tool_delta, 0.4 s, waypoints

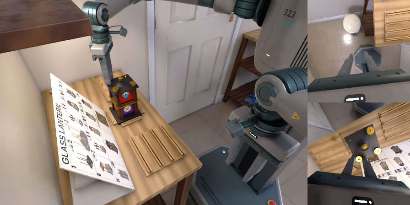R -194 439 654, 0 100 0, -4 0 -100, 32. L 224 451 251, 0 100 0, -50 0 86, 46. Base. Camera 630, 0 66 75, 100 1 0

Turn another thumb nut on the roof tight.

R500500500500500394500 L500500500 B500500500
